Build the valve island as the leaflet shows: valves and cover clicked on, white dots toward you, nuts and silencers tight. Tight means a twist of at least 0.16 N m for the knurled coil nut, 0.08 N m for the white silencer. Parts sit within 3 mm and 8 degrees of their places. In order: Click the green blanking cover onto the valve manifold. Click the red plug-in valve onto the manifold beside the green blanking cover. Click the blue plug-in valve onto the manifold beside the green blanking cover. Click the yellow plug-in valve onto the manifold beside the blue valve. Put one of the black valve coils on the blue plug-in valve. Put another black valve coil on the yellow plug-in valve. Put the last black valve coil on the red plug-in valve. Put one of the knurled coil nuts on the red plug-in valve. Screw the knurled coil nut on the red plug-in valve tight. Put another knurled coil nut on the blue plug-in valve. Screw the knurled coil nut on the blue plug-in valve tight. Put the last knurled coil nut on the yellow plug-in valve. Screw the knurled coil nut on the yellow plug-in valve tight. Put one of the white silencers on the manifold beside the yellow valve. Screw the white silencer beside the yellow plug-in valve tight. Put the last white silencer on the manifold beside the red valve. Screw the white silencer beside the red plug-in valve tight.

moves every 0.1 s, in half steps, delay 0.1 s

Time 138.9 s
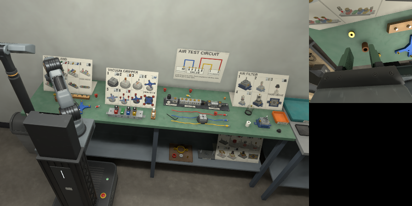C543 R314808617501600500599499489043e351715555

R469582514
R487566507
R497544503
R499524501
R500510500
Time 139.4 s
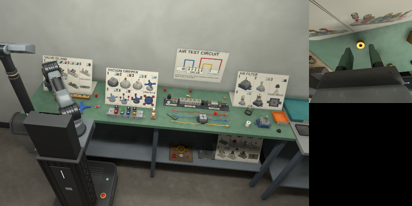C543 R309822619501600500599499488043e346724561

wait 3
R500500500
hold
hold
R501510499
R500520497
R500526497
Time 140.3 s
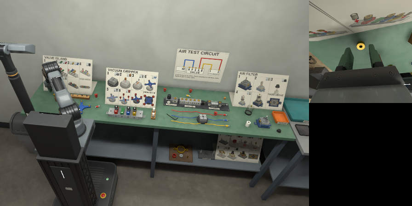C543 R310824619501600500599499488043e345725561

R501526499
R501524499
R500520500
R500516500
R500512500
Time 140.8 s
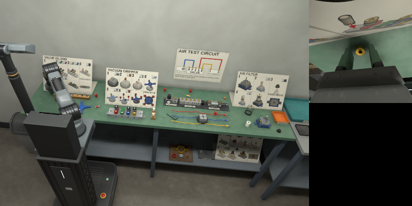C543 R310830619501600500599499488043e344728563

hold
R500502500
R500500500501500501472
hold
hold
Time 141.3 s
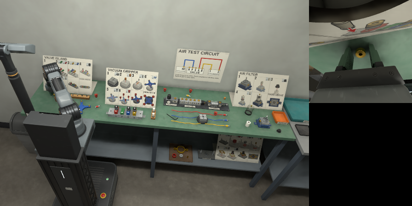C543 R310831619500600500599500488043e344728563

hold
hold
hold
hold
hold
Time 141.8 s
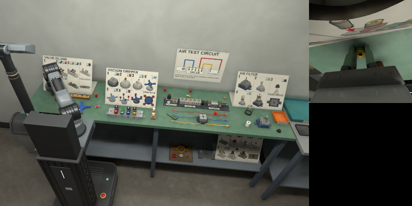C543 R310831619500600500599500488024e344728563

hold
hold
R500478500
R501450501
R503418500
R510400496
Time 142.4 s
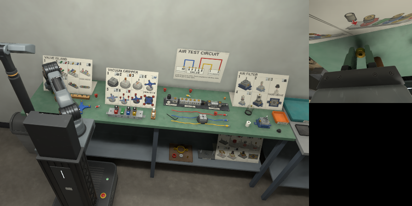C543 R310822619500600500599500488024e346723560

R526396489
R546404481
R571430473
R592456466497498500500
R602480462
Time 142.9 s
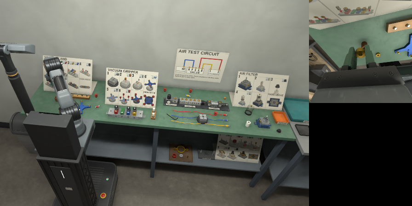C543 R324801613500600500599500488024e358707549

R605492459
R607498458
R608500459
R607500461
R607502461
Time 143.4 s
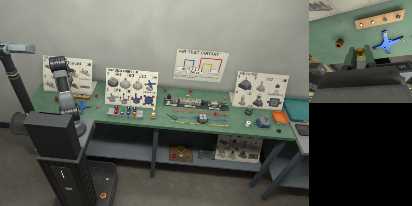C543 R351800603499600500599501489024e370699538

R607502458
R608500459
R608500459
R607500461
R608502459
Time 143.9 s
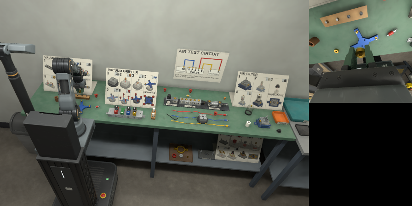C543 R379800592499600500599501489024e380694529

R608502459
R608500459501498499500
R608500459
R607500458
R608500459
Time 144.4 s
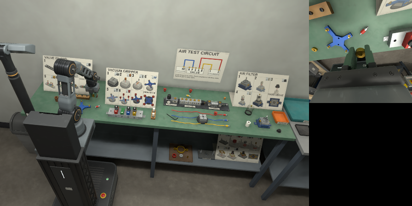C543 R404800582499600500599501489024e384693523

R608500459
R608502459
R608502459
R607502461
R592502466
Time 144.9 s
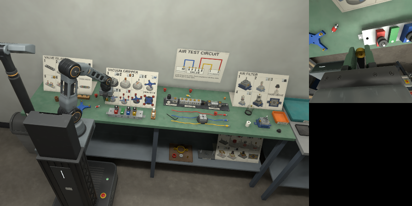C543 R434800571499600501599501490024e393694523

R573502471
R548502481
R528502489499498499500
R513502496
hold
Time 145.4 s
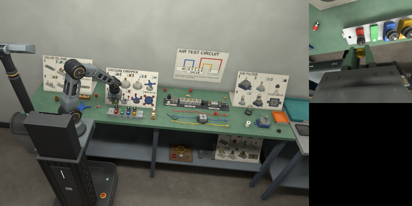C543 R445801566499600500600501490024e398695524

hold
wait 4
R501508501
R500518503
R500522503
R500522503
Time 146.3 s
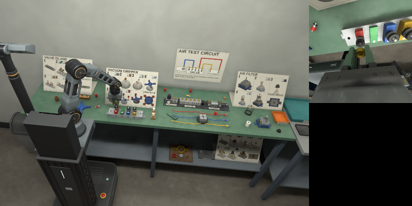C543 R445803567499600500600501490024e399696525

R499520501
R500520500
R500516500
R500512500
R500512500
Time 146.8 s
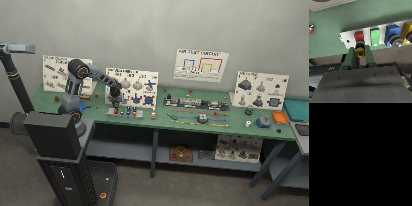C543 R445808567499600500600501490024e402697528

R500512500500508500500
R500510500500546500500
R500506500500586500500
R500506500500606500500
R500506500500612500500
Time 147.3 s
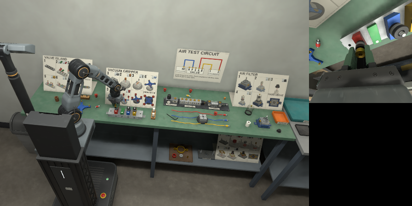C543 R445809567500600500582500443024e402698528

R500506500500614500500
R500506500500612500500
R500506500500612500500
R500506500500612500500
R500506500500614500500
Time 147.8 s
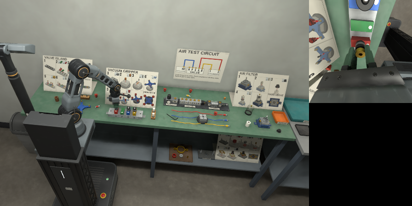C543 R445809567500600500496500400024e402698528

R500506500500612500500
R500506500500612500500
R500506500500612500500
R499506501500612500500
R499506501500612500500
